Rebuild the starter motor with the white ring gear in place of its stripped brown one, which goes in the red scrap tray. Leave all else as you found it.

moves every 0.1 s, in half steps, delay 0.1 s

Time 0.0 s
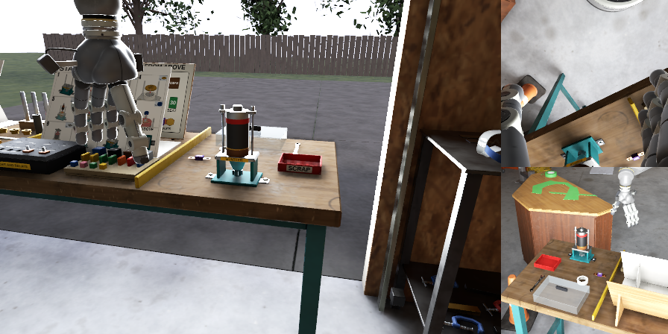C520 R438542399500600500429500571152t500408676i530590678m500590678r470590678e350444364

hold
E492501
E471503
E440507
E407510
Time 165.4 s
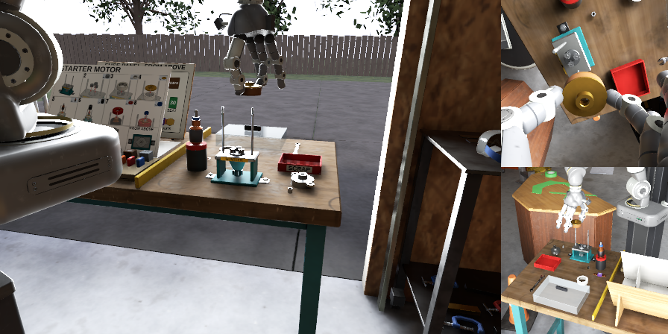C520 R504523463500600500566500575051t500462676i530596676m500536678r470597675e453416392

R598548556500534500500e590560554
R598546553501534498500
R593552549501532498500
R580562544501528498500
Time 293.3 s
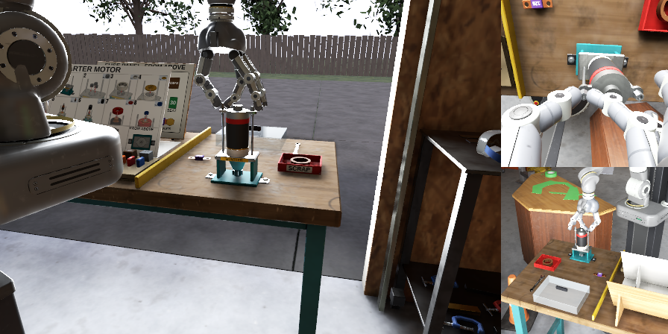C520 R482531458500600500593500462005t500484676i530595676m500512677r470594676e434410389

R503500500500596500500
R501498498500596500500
R501500498500594500500
R501500498500594500500
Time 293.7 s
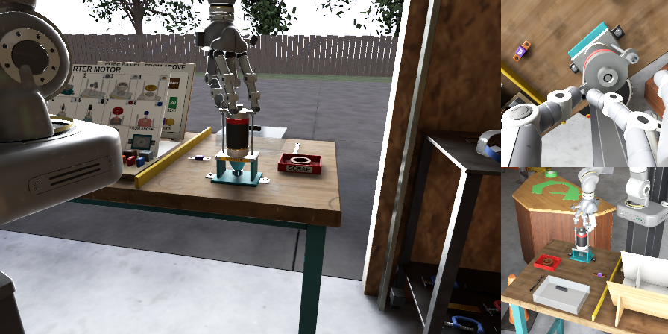C520 R482531458500600500534500406005t500484676i530595676m500513677r470594676e433410389

R501500498500596500500
R501500498498596499500
R501498498498588499500t500506498m500493498
R501496498500554500500t500502499m500498499
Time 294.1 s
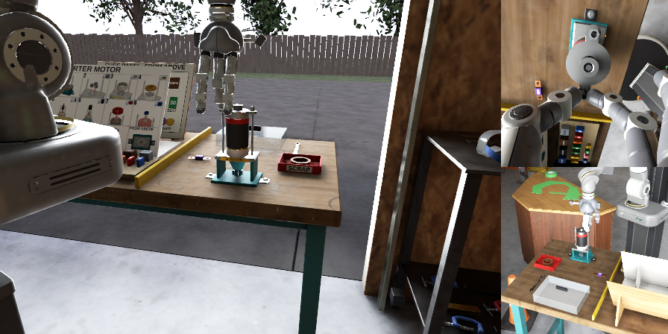C520 R482531458500600500471500404005t500484676i530595676m500513677r470594676e432410390

R501494498500510500500t500499500m500501500
R501496498500460500500t500498500m500502500
R501498498500420500500t500496500m500503500
R500500500500404500500
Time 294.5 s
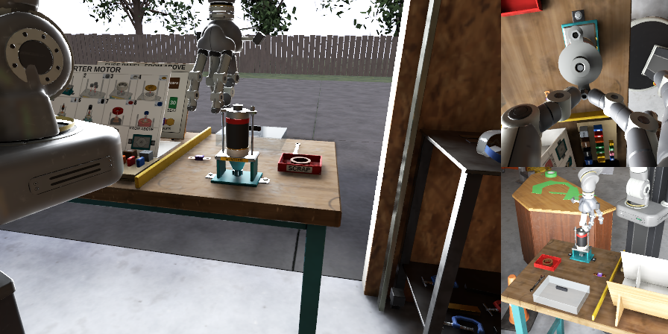C520 R482530457500600500477500403009t500483676i530595676m500515678r470594676e432410389

R500500500500400500500t500497500i500504498m500502500r500504498
R500500500500400500500i500511494m500502500r500511495
R500500500500402500500i500517491r500519490
R500500500500402500500i500516490r500517490
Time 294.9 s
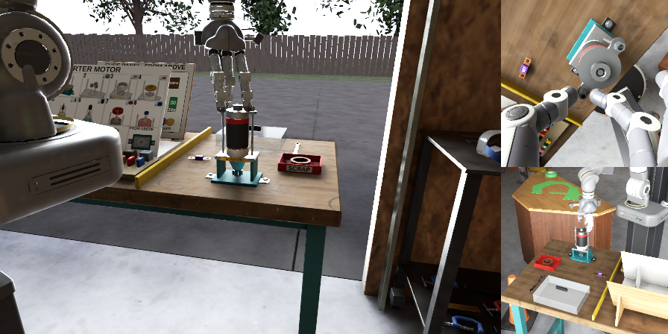C520 R482530458500600500559500419015t500479676i530605671m500518678r470605671e433410389

R503500500500402500500i500516489m500501500r500515490
R502500501500402500500i500513490r500512491
R500500500500402500500i500510492r500509493
R502500501500402500500m500503501
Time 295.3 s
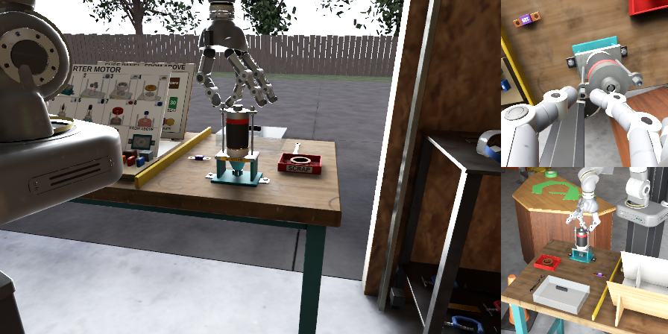C520 R483530458500600500596500473014t500479676i530621660m500516677r470620661e433410388

R502500501499402502500
R499500502499402502500m500504501
R500500500500404500500m500501500
R500500500500402500500r500501499
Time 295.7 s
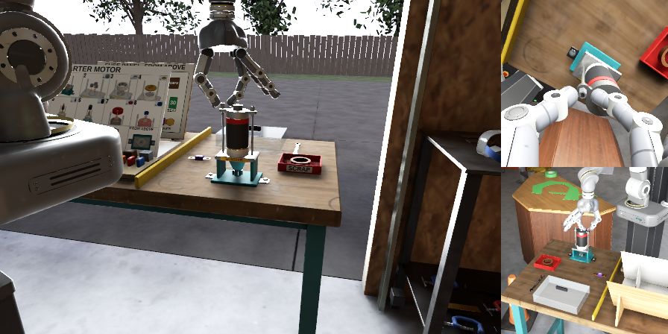C520 R483530458500600500588500547017t500479676i530624657m500520678r470623658e434410388

R500500500500402500500
R500500500500404500500
R498500499500402500500
R498500499500402500500
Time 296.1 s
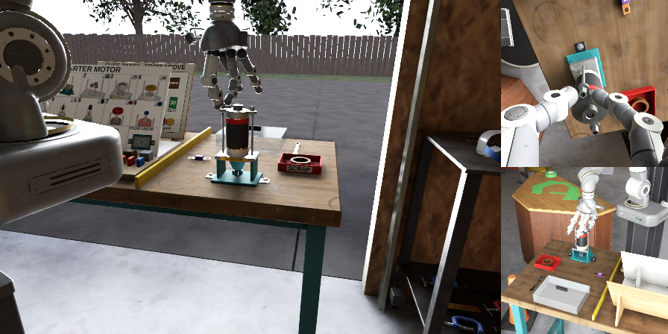C520 R483530458500600500532500595017t500479676i530624657m500519678r470624657e435410388

R500500500500402500500
R500500500500402500500
R500500500500404500500
R500500500500402500500
